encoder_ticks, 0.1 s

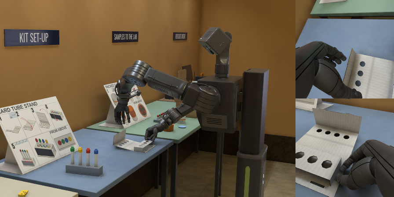R joints 63 61 -95 122 25 -32 101, 453 -108 13, -2 59 -80, 100 4 0, 0, tips 13 30 104, 13 49 105, 5 36 63, -9 34 55, -18 33 50. L joints 111 7 -125 73 121 -48 17, 558 -37 130, -30 11 -95, -73 61 30, 67, tips 13 -1 105, 17 -80 106, 3 -81 105, -10 -81 102, -23 -81 89. Torso joints 665. Base. Camera -376 1854 605, 39 -91 -16, -92 -40 2
2760,2747,971,3442,2332,1683,3194,0,13,30,104,13,49,105,5,36,63,-9,34,55,-18,33,50,3312,2124,631,2882,3428,1502,2243,67,13,-1,105,17,-80,106,3,-81,105,-10,-81,102,-23,-81,89,665,0,0,2048

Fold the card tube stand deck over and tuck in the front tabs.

2751,2744,971,3435,2321,1685,3198,7,2,23,105,13,49,106,5,36,63,-9,34,55,-18,33,50,3239,2038,666,2683,3423,1390,2286,62,13,-3,104,17,-78,105,3,-76,105,-10,-77,102,-23,-77,91,665,0,0,2048
